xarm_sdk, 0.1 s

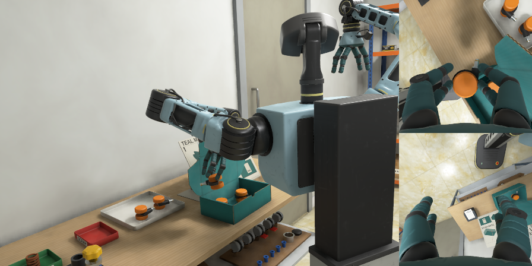R 284 -380 540, 0 0 -100, 0 100 0, 112, tips 19 -66 131, 19 66 131, -19 66 131, -19 -66 131. L 389 183 200, -6 43 -90, 98 -14 -13, 42, tips 19 30 131, 19 -29 131, -19 -31 131, -19 30 131. Base. Camera -727 651 607, 91 -36 -20, -38 -92 -7
right.set_servo_cartesian([284.4, -380.4, 539.9, -180.0, -0.1, -179.9])
right.set_gripper_position(850)
right.move_thumb(18.6, -65.8, 131.2)
right.move_index(18.6, 65.7, 131.2)
right.move_middle(-18.6, 65.7, 131.2)
right.move_ring(-18.6, -65.7, 131.2)
left.set_servo_cartesian([388.8, 183.1, 199.6, -171.7, -24.3, 78.4])
left.set_gripper_position(322)
left.move_thumb(18.6, 29.5, 131.3)
left.move_index(18.6, -29.0, 130.9)
left.move_middle(-18.6, -30.7, 131.1)
left.move_ring(-18.6, 30.4, 131.2)
base.move(0.0, 0.0, 0.0)

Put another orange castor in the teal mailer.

right.set_servo_cartesian([284.2, -380.3, 539.9, -180.0, 0.0, -179.9])
left.set_servo_cartesian([425.5, 123.3, 179.3, -175.2, -27.9, 81.8])
left.set_gripper_position(327)
left.move_thumb(18.6, 30.0, 131.1)
left.move_index(18.6, -29.3, 130.9)
left.move_middle(-18.6, -21.5, 130.1)
left.move_ring(-18.6, 21.6, 130.0)
base.move(0.1, -0.1, 0.0)
